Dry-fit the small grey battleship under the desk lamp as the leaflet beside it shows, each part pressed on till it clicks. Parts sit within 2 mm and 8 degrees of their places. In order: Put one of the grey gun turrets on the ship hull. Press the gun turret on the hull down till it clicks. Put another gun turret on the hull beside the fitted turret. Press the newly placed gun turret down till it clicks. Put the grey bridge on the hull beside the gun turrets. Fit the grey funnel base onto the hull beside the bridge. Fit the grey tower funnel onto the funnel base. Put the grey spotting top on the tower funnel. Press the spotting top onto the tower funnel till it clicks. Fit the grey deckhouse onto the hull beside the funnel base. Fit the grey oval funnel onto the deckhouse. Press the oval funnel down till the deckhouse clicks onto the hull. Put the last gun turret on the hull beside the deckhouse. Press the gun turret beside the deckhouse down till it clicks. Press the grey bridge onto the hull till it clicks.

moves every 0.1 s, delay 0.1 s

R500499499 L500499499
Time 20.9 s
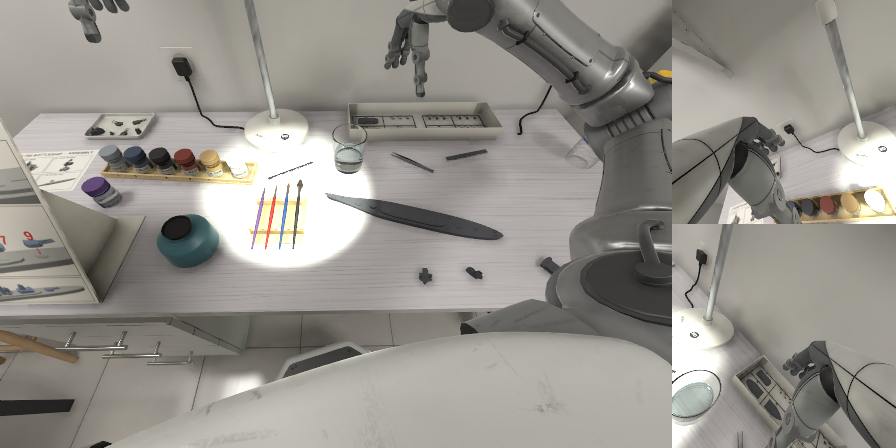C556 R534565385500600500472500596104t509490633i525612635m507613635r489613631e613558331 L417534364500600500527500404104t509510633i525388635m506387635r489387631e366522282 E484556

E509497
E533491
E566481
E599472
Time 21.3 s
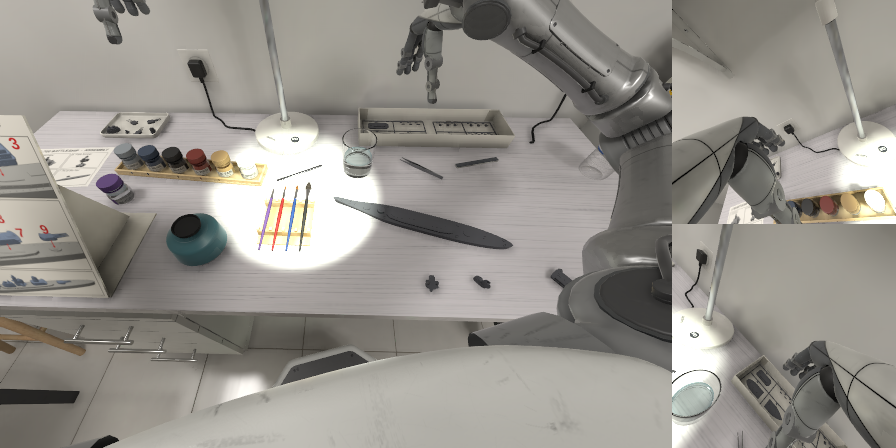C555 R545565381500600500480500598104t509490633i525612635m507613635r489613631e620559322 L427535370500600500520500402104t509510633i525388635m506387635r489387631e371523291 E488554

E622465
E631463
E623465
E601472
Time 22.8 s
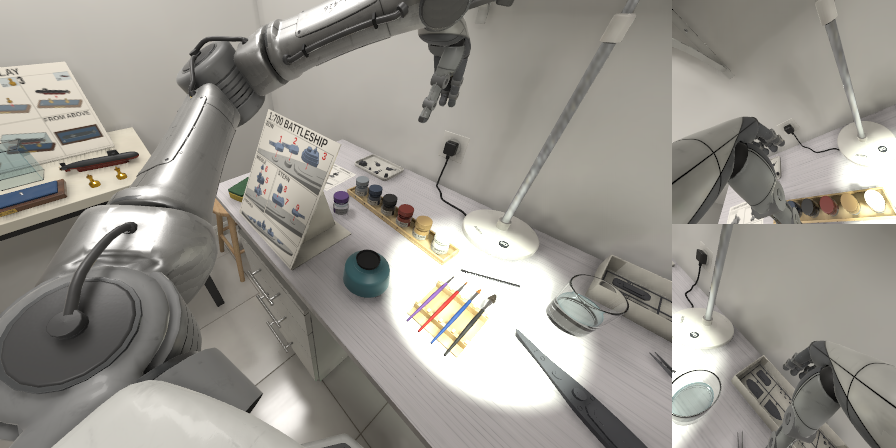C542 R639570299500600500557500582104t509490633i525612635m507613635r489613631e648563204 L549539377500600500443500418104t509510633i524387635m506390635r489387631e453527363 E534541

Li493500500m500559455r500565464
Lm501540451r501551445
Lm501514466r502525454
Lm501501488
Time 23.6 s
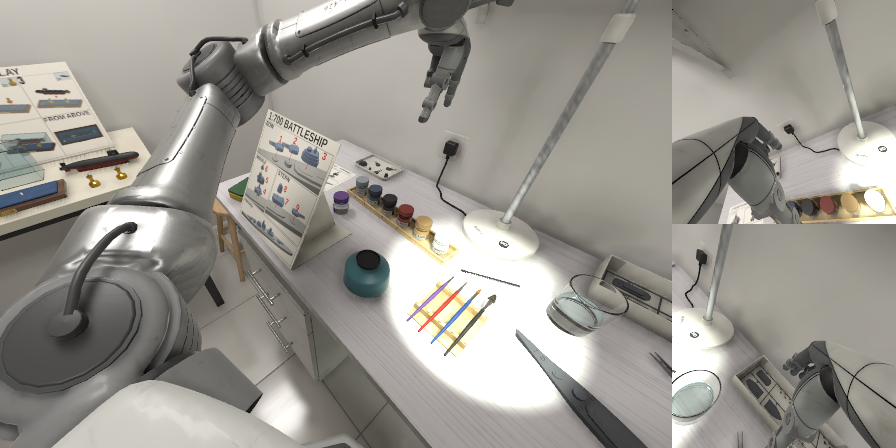C542 R639570299500600500557500582104t509490633i525612635m507613635r489613631e648563204 L549539377500600500443500418070t509509633i516392635m506453580r489457573e453527363 E534541

L478486496500496500500t502490500i500508500
L467486494500493500500t501490500i500507499
L458489493500491500500t502490498i500508499e465485491
L452492492500490500500t502490495i500509496e456482487
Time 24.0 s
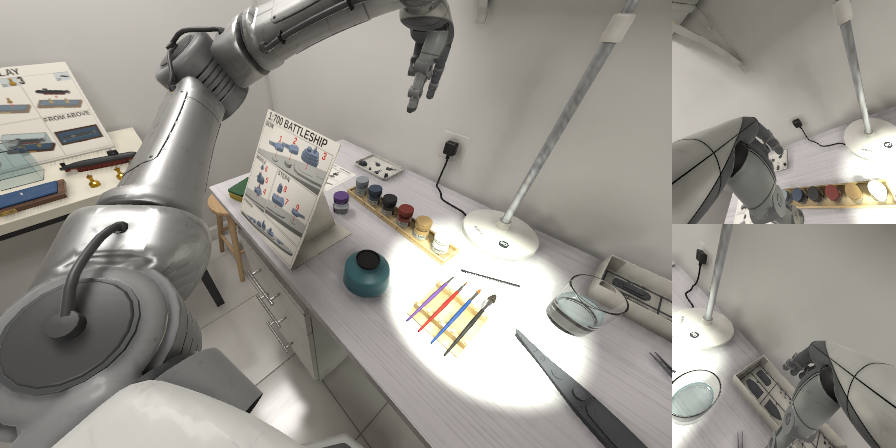C542 R639570299500600500557500582104t509490633i525612635m507613635r489613631e648563204 L538534375500600500450500414053t511496634i516402636m506453580r489456572e447524362 E534541

L450494491500490500500t502490491i500510492
L453496492500490500500t502490490i500510490
L460499494499491500500t502490493i500509492
L467501495499493501500t502491497i501509496
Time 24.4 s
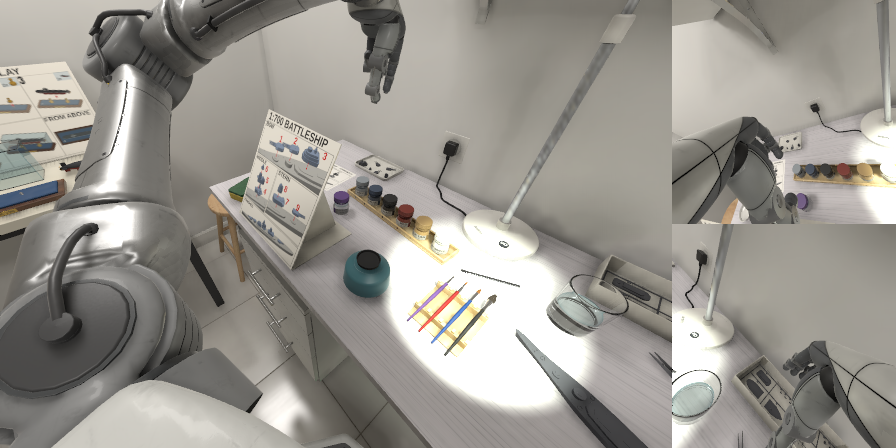C542 R639570299500600500557500582104t509490633i525612635m507613635r489613631e648563204 L518532372501600501463501407032t514482624i516416626m506453580r489456572e428519357 E534541

L476501496500495501500t501493499i501510499
L484502497500497501500i501510500
L492502498i501505500
L497500499t501497500i501506500
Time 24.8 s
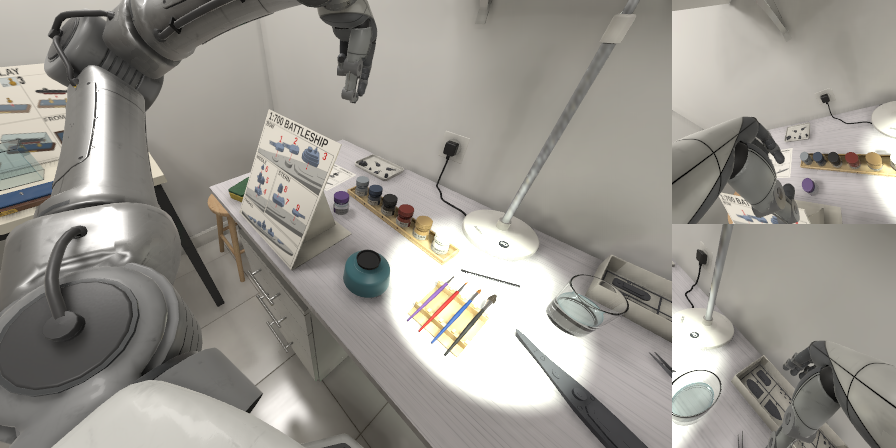C542 R639570299500600500557500582104t509490633i525612635m507613635r489613631e648563204 L509533371500600501469501405018t516475622i517427624m506453580r489456572e419519353 E534541

L499499499t501495500
hold
Lt501495500
Lt500499500i500502499
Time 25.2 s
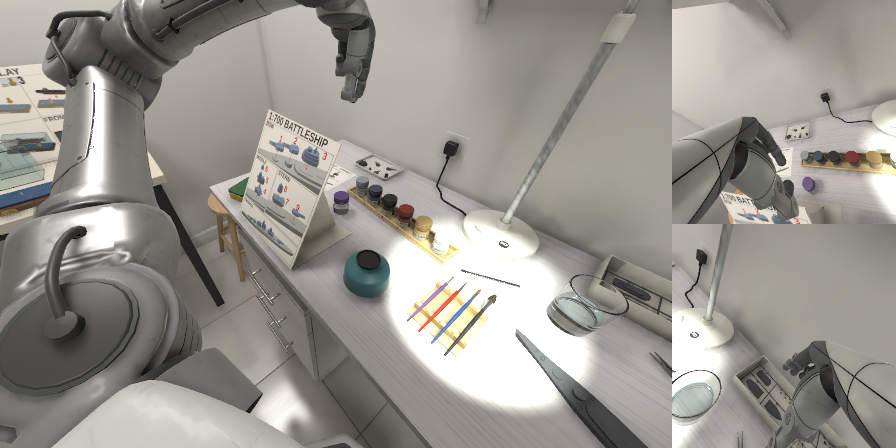C542 R639570299500600500557500582104t509490633i525612635m507613635r489613631e648563204 L508533371500600500469500405011t516470622i518431624m506453580r489456572e418519353 E534541

Lt500496499i500505498m500500499r500500498
L499499498t500498500i500500499m500500501r500501500
Li500499500m500500501
Lm500500501r500500501
hold
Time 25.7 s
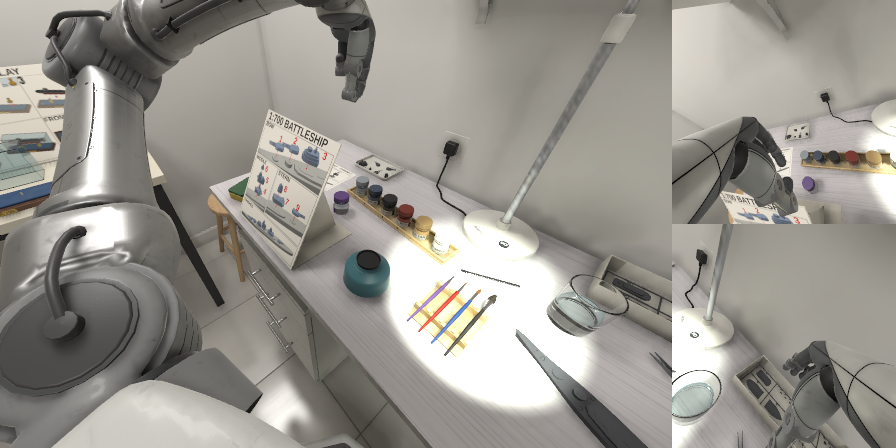C542 R639570299500600500557500582104t509490633i525612635m507613635r489613631e648563204 L508533370500600500469500405008t517466622i518432623m507453580r489457571e418519353 E534541

hold
B500501499
B497504495
B493510487
B489517478
L497498499 B485524469
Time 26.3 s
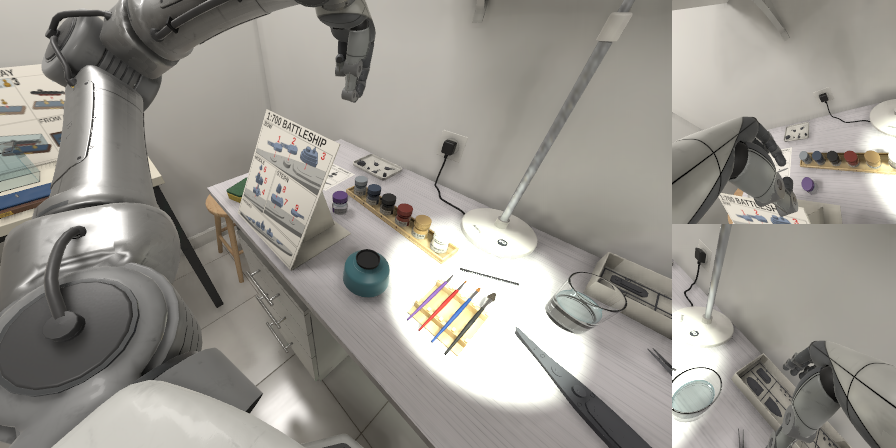C542 R639570299500600500557500582104t509490633i525612635m507613635r489613631e647563204 L508533370500600500469500405008t517466622i518432623m507453580r489457572e418519353 E534541

L497499500 B481531462
B478537455
B476542449
B473546442
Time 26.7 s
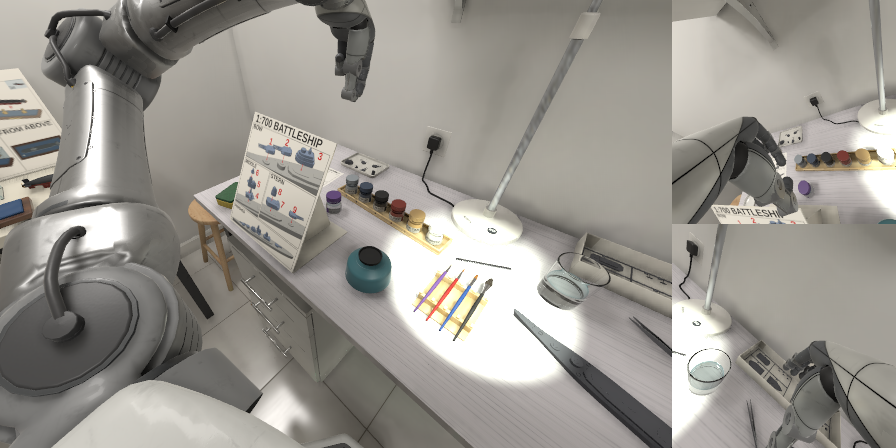C542 R639570299500600500557500582104t509490633i525612635m507613635r489613631e647563204 L508533370500600500469500405008t517466622i518432623m507453580r489457572e418519353 E534541

B471551436
B469555432
B467558429
B466560427
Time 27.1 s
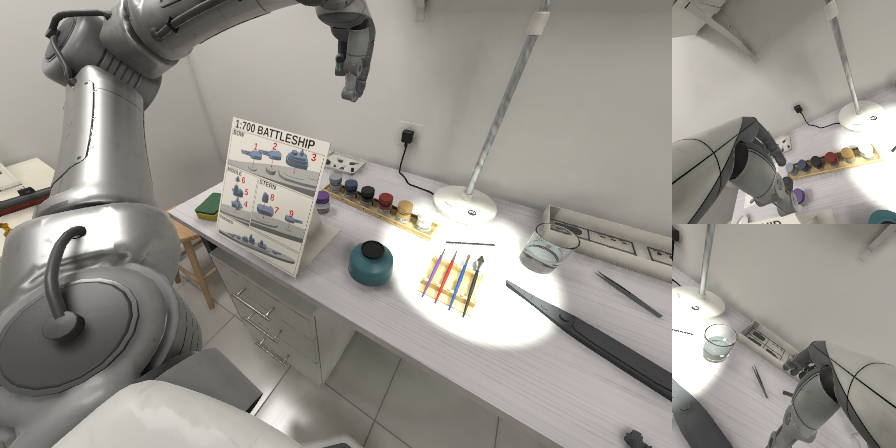C542 R639570299500600500557500582104t509490633i525612635m507613635r489613631e643563200 L508533371500600500469500405008t517466622i518432623m507453580r489457572e418519355 E534541

B465561424
B465561424
B465562424
B466561425
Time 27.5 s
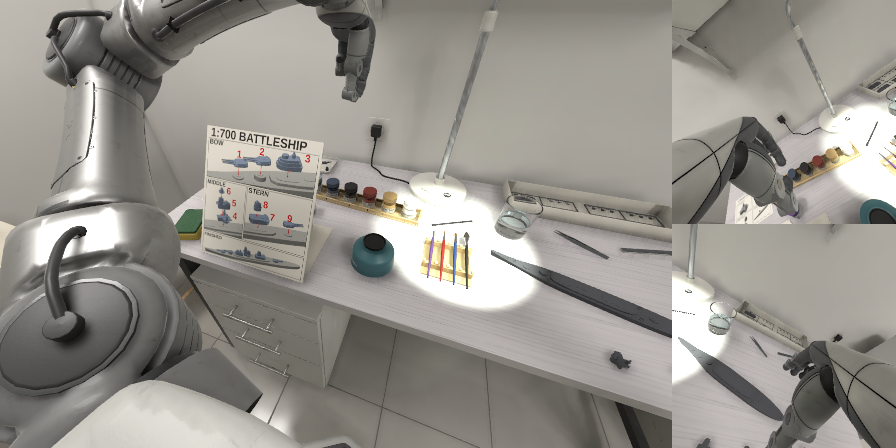C542 R639570299500600500557500582104t509490633i525612635m507613635r489613631e648563204 L508533371500600500469500405008t517466622i518432623m507453580r489457572e419519353 E534541

B467559426
B468557430
B470554434
B472549439
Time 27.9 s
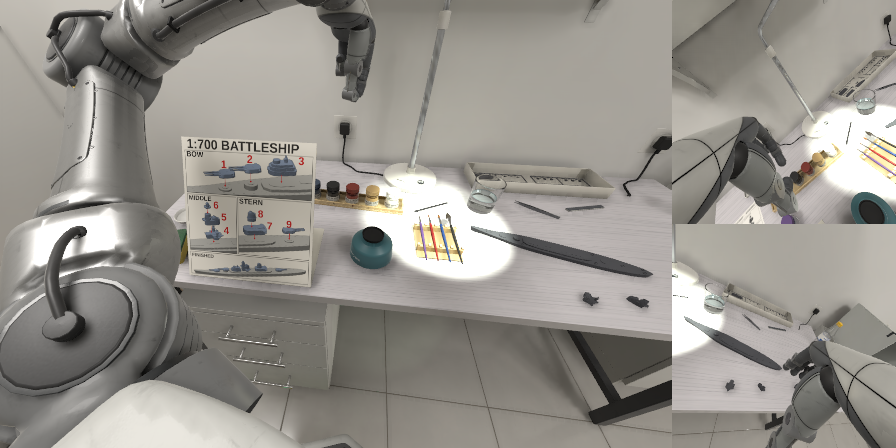C542 R639570299500600500557500582104t509490633i525612635m507613635r489613631e644563201 L508533371500600500469500405008t517466622i518432623m507453580r489457572e419519355 E534541

B474544444
B476540451
B479534458
B483528465
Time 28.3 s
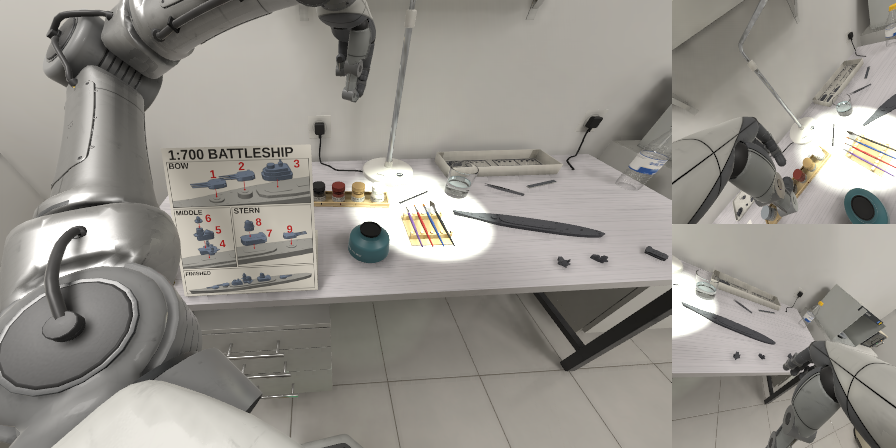C542 R639570299500600500557500582104t509490633i525612635m507613635r489613631e648563204 L509533371500600500469500405008t517466622i518432623m507453580r489457572e419519353 E534541

B487521473
B491515481
B495508489
hold
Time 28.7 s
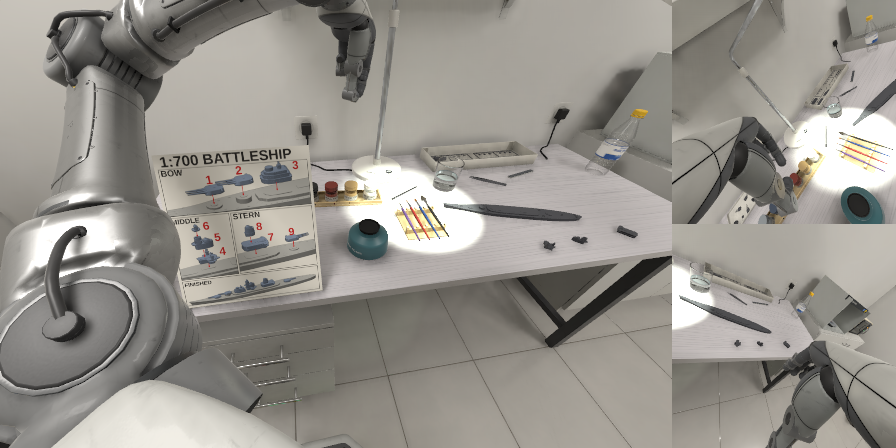C542 R639570299500600500557500582104t509490633i525612635m507613635r489613631e648563204 L509533371500600500469500405008t517466622i518432623m507453580r489457572e419519353 E534541

hold
hold
hold
hold
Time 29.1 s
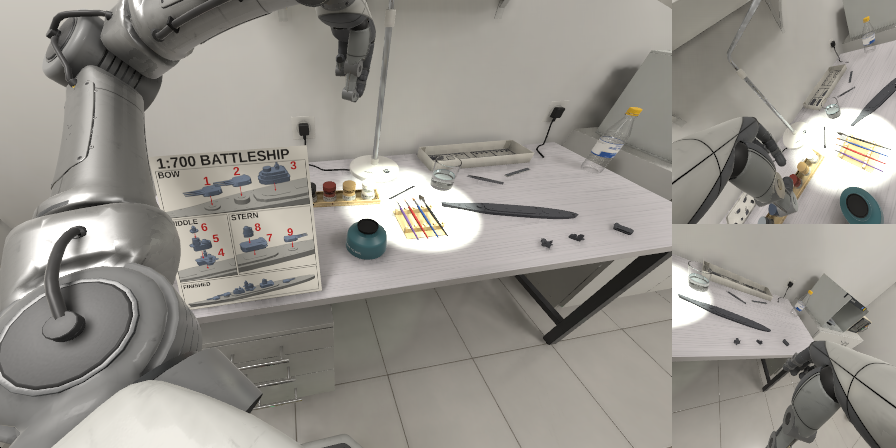C542 R639570299500600500557500582104t509490633i525612635m507613635r489613631e648563204 L508533371500600500469500405008t517466622i518432623m507453580r489457572e418519353 E534541

hold
hold
hold
R499496499 L499496499
R499491499e500492502 L499491499e502492501
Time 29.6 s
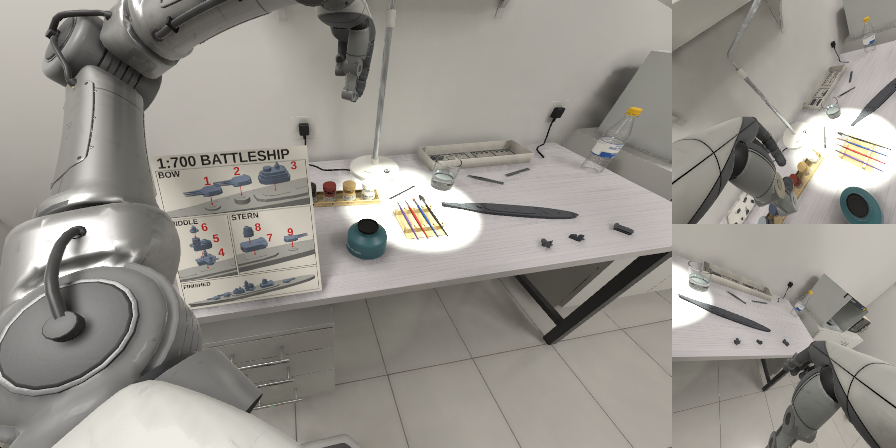C542 R639569299500600500557500582104t509490633i525612635m507613635r489613631e648563204 L508532371500600500469500405008t517466622i518432623m507453580r489457572e419519353 E534541

R500484499e500485501 L499484499e501485501
R500479499e500481501 L499479499e502480501
R499475499e500478503 L499475499e503479501
R499474499e500478503 L500475499e503479501
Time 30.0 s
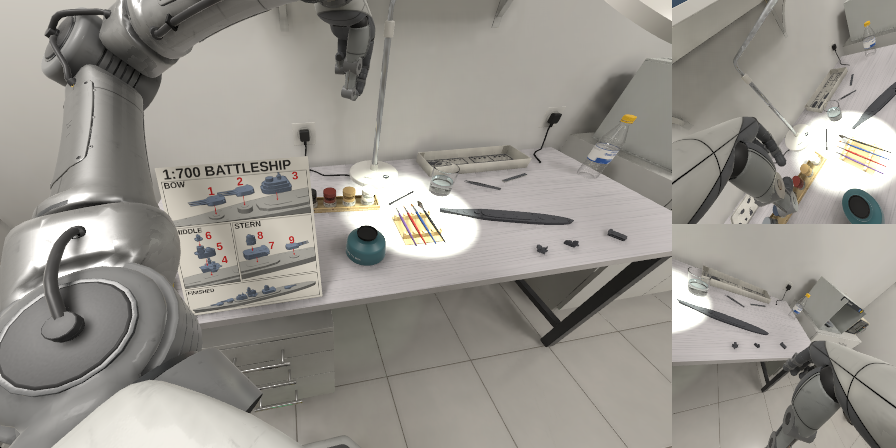C542 R639569299500600500557500582104t509490633i525612635m507613635r489613631e648564204 L508532371500600500469500405008t517466622i518432623m507453580r489457572e419520353 E534541

R499477499e500480502 L500478499e503481501
R499481499e500483502 L499480499e502483501
R499482499e500484502 L499482499e502483501
R499482499e500483501 L499482499e501483501
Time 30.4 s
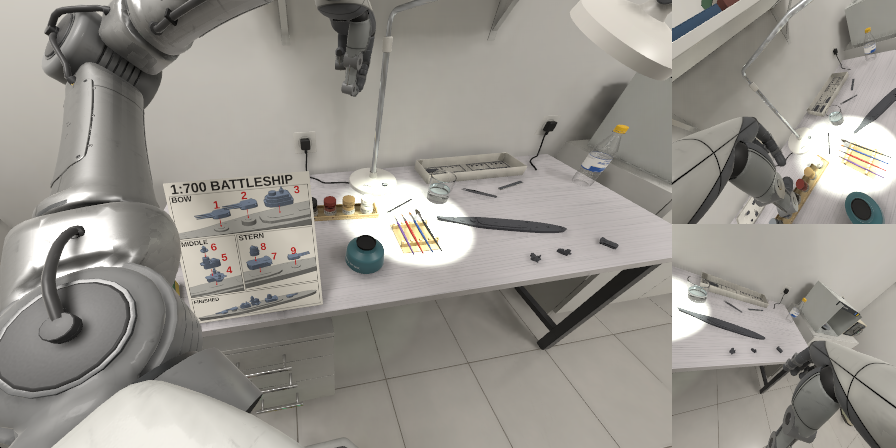C542 R639568299500600500557500582104t509490633i525612635m507613635r489613631e648563204 L508531371500600500469500405008t517466622i518432623m507453580r489457572e419519353 E534541

R499482499e500483501 L499482499e501483501
R500481499e500483502 L499481499e502483502
R500479500e500481502 L500480499e502481502
R499478500e500479502 L500478499e502479501
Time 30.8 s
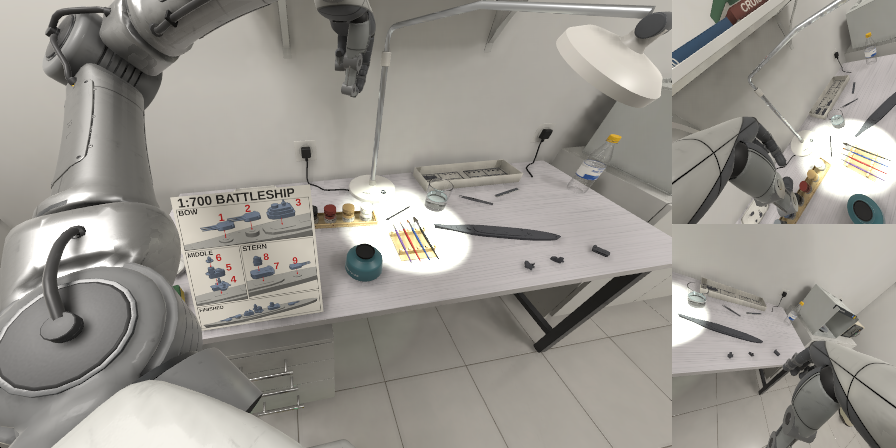C542 R639568299500600500557500582104t509490633i525612635m507613635r489613631e648563204 L508531371500600500469500405008t517466622i518432623m507453580r489457572e419519353 E534541

R499479499e500480501 L499479499e501480501
R499479498e500480501 L499478499e501480501
R499478499e500480502 L499478499e502480501
R500479499e500481502 L499479498e502481501
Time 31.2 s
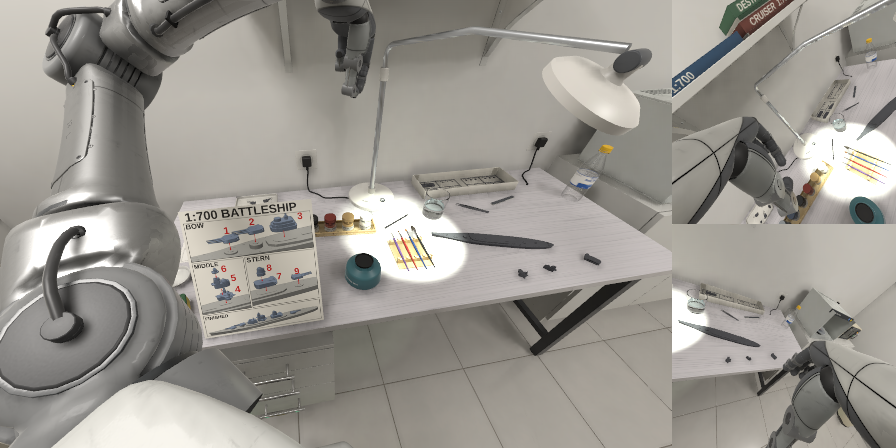C542 R639568299500600500557500582104t509490633i525612635m507613635r489613631e648563204 L508531371500600500469500405008t517466622i518432623m507453580r489457572e419519353 E534541

R500483499e500484501 L499483499e501483501
R499489499e499488500 L499489499e500486501
R499495499
hold
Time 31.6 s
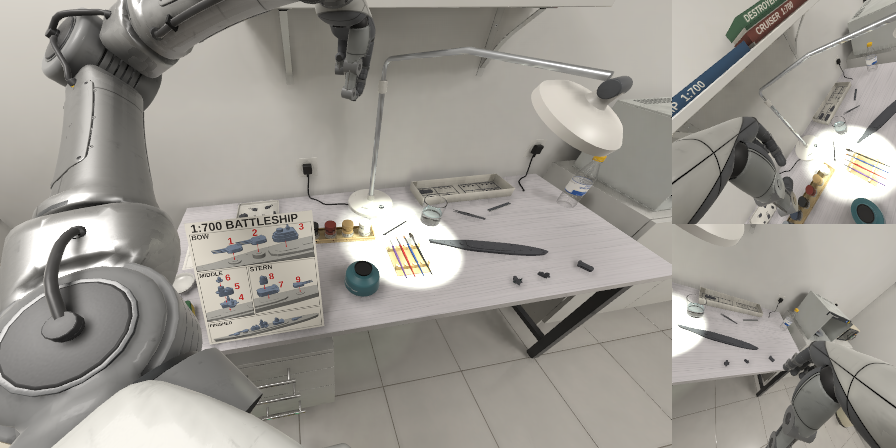C542 R639570299500600500557500582104t509490633i525612635m507613635r489613631e648564204 L508533370500600500469500405008t517466622i518432623m507453580r489457572e418519353 E534541

hold
L500498499
hold
L497499500
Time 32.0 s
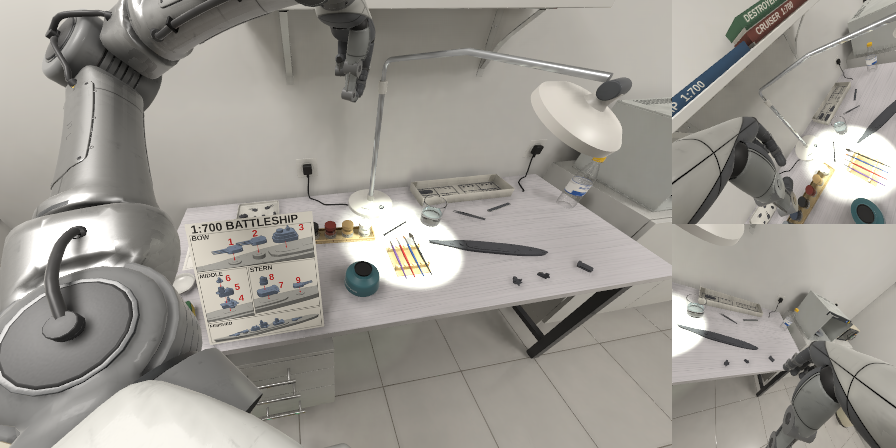C542 R639570299500600500557500582104t509490633i525612635m507613635r489613631e648563204 L508533370500600500469500405008t517466622i518432623m507453580r489457572e418519353 E534541

L491503506
L483509513
L472515521500499500500
L464520527
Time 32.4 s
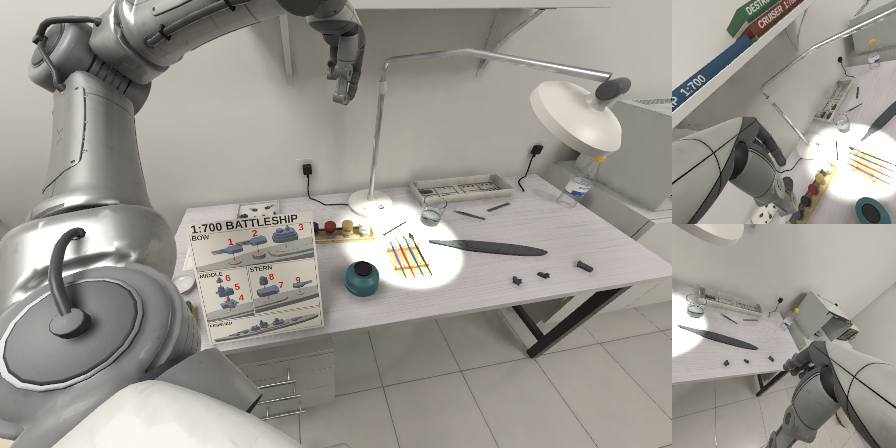C542 R639570299500600500557500582104t509490633i525612635m507613635r489613631e648563204 L503536375500600500469500405008t517466622i518432623m507453580r489457572e414520351 E534541

L459523531500498500500
L457525533
L457527533
L458528533501498500500
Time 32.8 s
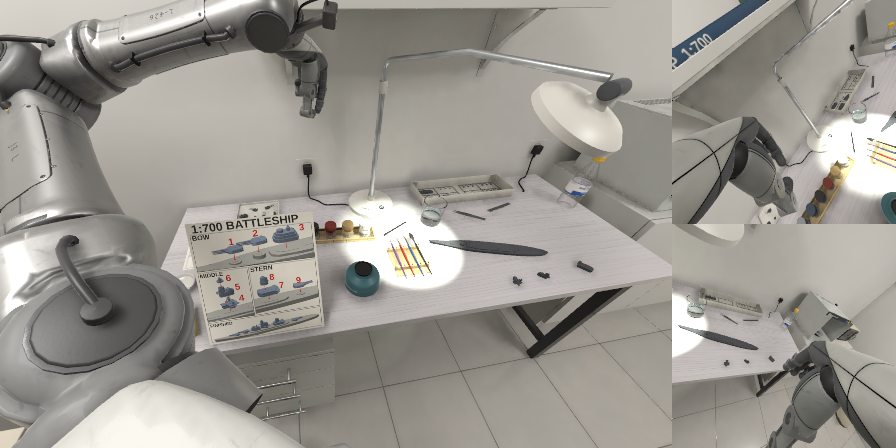C542 R639570299500600500557500582104t509490633i525612635m507613635r489613631e648563204 L486547389500600499471499404008t517466622i518432623m507453580r489457572e399524342 E534541

L459529533
L459530533
L459532532501498499500
L459532532
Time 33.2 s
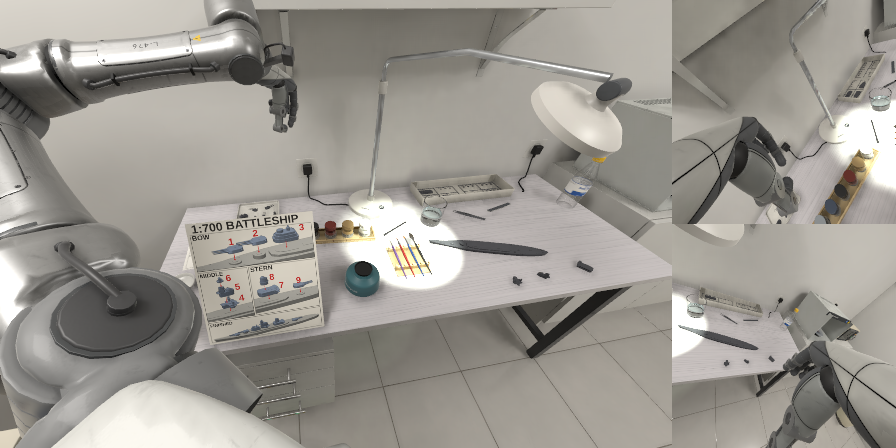C542 R639570299500600500557500582104t509490633i525612635m507613635r489613631e648563204 L466562406500600500474500404008t517466622i518432623m507453580r489457572e386524330 E534541

L460533531501498500500
L461534531
L463536530
L463537530501499500500
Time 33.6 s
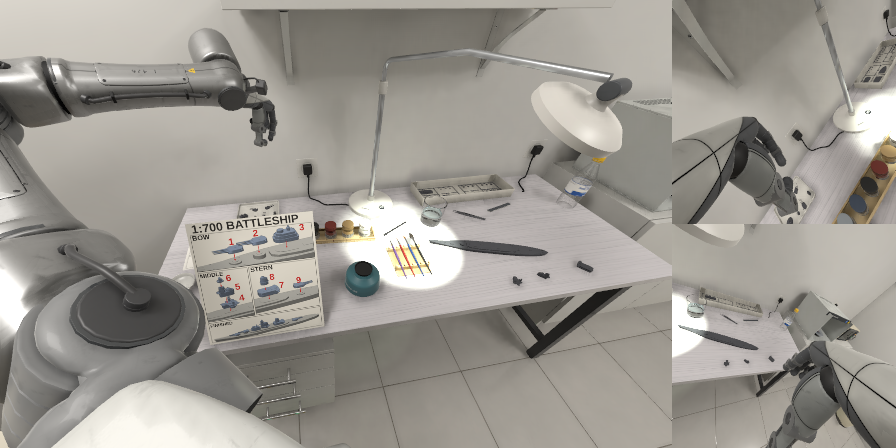C542 R639570299500600500557500582104t509490633i525612635m507613635r489613631e648563204 L449577420500600500475500403008t517466622i518432623m507453580r489457572e384524327 E534541

L464538529501498500500
L464540528
L466542527500498500500
L468543527e508517516
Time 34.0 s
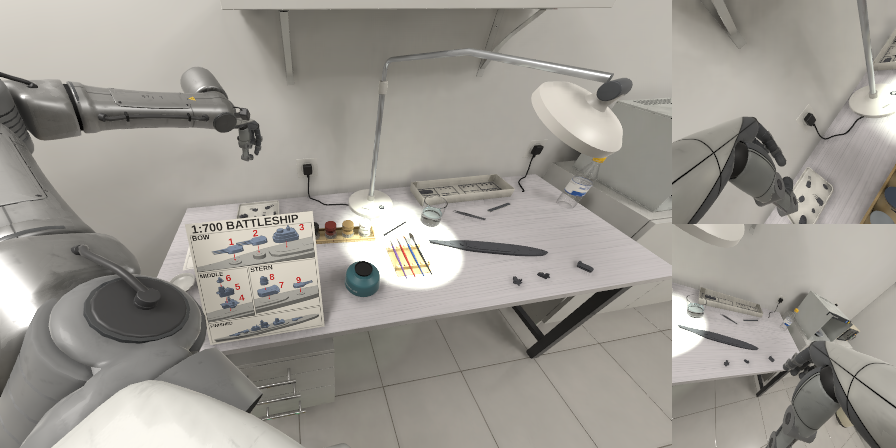C542 R639570299500600500557500582104t509490633i525612635m507613635r489613631e648563204 L435592431500600500477500403008t517466622i518432623m507453580r489457572e384527329 E534541

L470546525
L473548523501499500500
L475551521
L478552519501499500500
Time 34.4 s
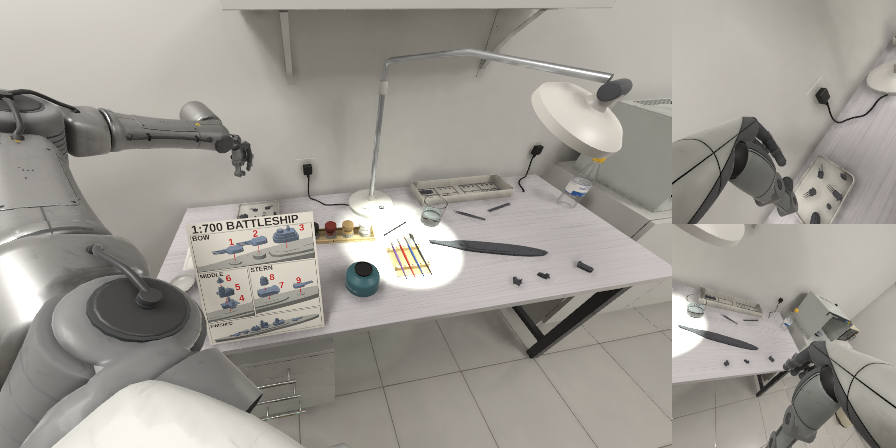C542 R639570299500600500557500582104t509490633i525612635m507613635r489613631e648563203 L421615443500600499478499402008t517466622i518432623m507453580r489457572e389539338 E534541

L482553515
L487552511
L493545507501499501500
L497536503
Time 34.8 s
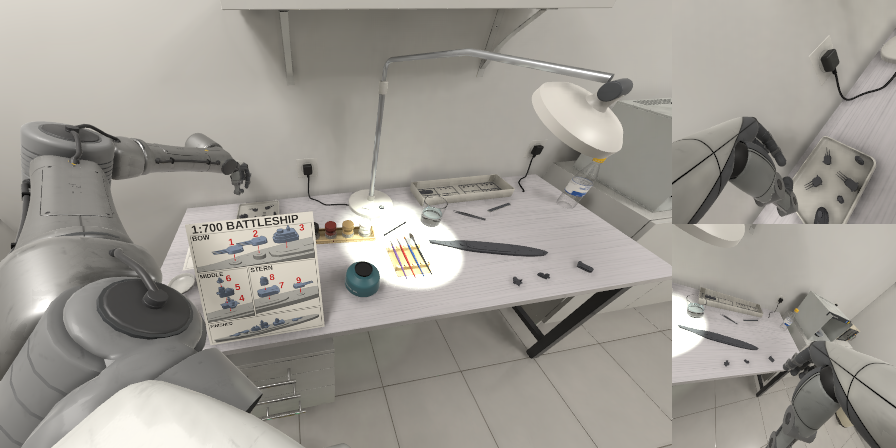C542 R639570299500600500557500582104t509490633i525612635m507613635r489613631e648563203 L414635448500600499479499402008t517466622i518432623m507453580r489457572e393549342 E534541

L500524500
L501515499
L501506499
hold
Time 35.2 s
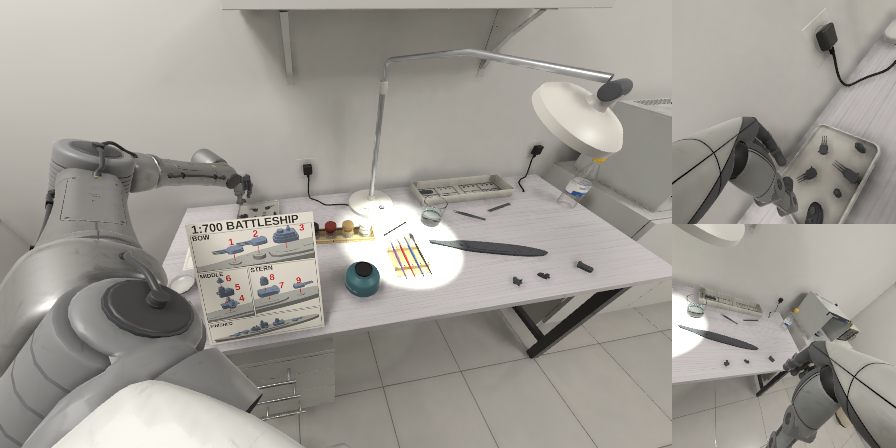C542 R639570299500600500557500582104t509490633i525612635m507613635r489613631e648563203 L413645449500600500480500402008t517466622i518432623m507453580r489457572e395557345 E534541

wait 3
L501498499
L502498499
hold
L501498498
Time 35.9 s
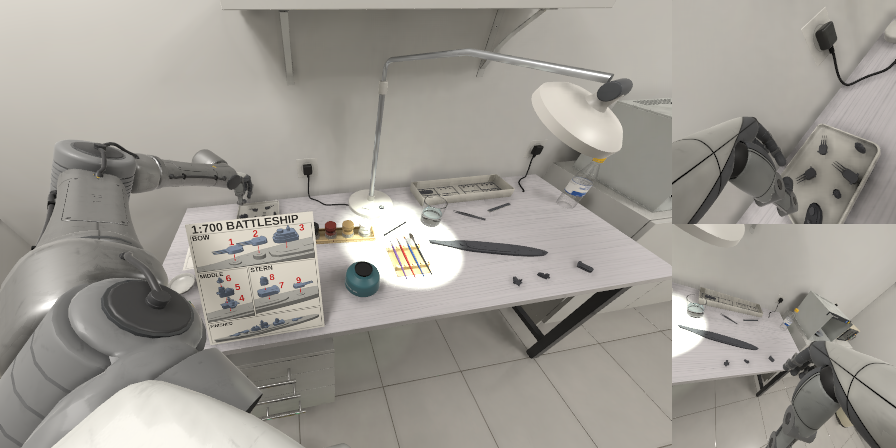C542 R639570299500600500557500582104t509490633i525612635m507613635r489613631e648563203 L414645449500600500480500402008t517466622i518432623m507453580r489457572e396558345 E534541

hold
hold
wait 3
L503502499
L506506499500501499500e507503505
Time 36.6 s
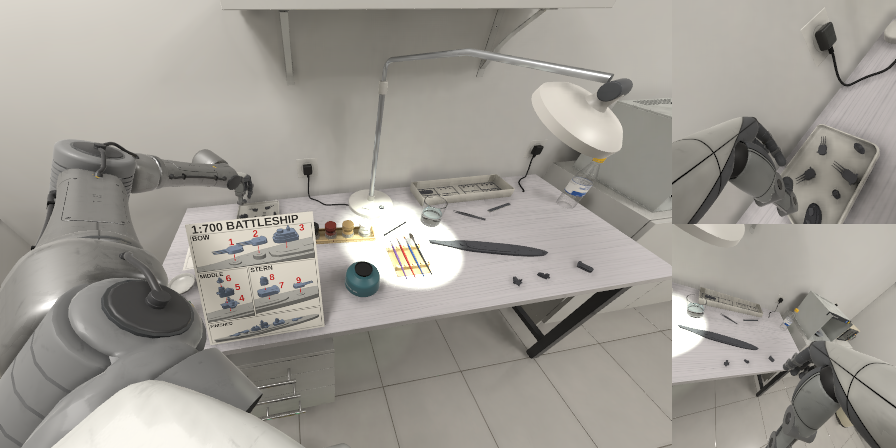C542 R639570299500600500557500582104t509490633i525612635m507613635r489613631e648563203 L414645449500600500480500402008t517466622i518432623m507453580r489457572e396558345 E534541

L508510498500502499500e507506505
L509512499500503500500
L508514498
L507513499500502500500
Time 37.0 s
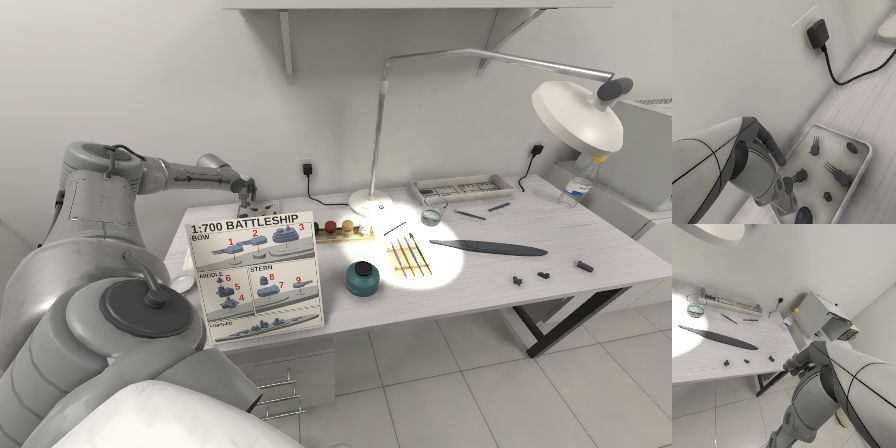C542 R639570299500600500557500582104t509490633i525612635m507613635r489613631e648563203 L417650449500600500477500403008t517466622i518432623m507453580r489457572e398560347 E534541

L504511499
L503509498
L501506498
L500503499
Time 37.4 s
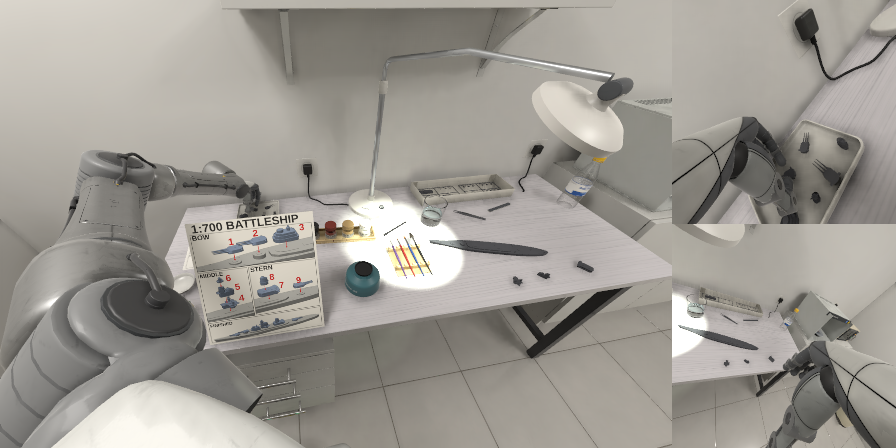C542 R639570299500600500557500582104t509490633i525612635m507613635r489613631e648563203 L419655449500600499475500403008t517466622i518432623m507453580r489457572e400564347 E534541

hold
L500499498
hold
hold
hold
